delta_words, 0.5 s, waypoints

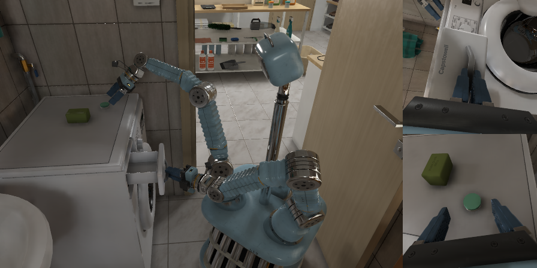R -417 570 1173, -70 66 -27, -36 0 93, 81. L -126 739 843, -86 7 51, 7 100 -2, 12. Camera 1469, 0 55 83, 100 0 0

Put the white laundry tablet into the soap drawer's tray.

R right 0 L right 7 near 5 tipnear 2 tipright 1 open 28
